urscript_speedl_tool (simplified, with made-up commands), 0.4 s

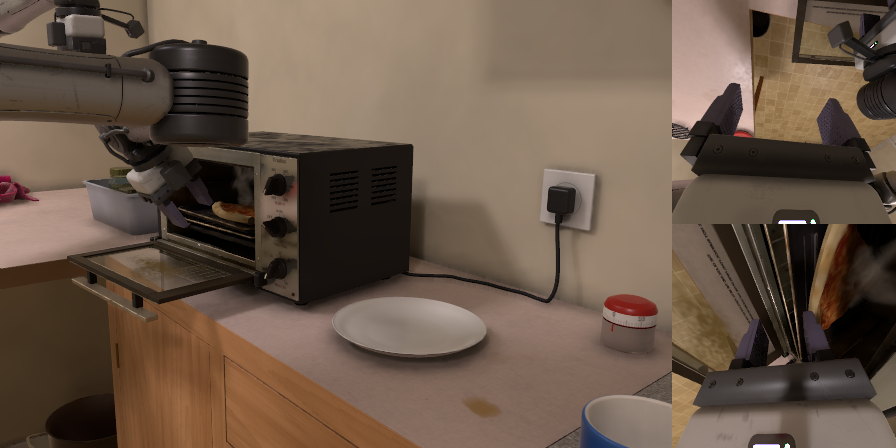R -237 189 987, 42 83 38, 62 -56 55, 45. L -423 -10 1054, 0 100 0, 61 0 -79, 94. Camera 314, 0 21 98, 100 -1 0

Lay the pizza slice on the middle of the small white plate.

right: speedl(in_tool([-0.001, 0.004, 0.056, 0.00, -0.01, 0.02]), a=5)
right: rq_move(133)
left: speedl(in_tool([0.000, 0.000, 0.000, 0.00, 0.00, 0.00]), a=5)
left: rq_move(0)
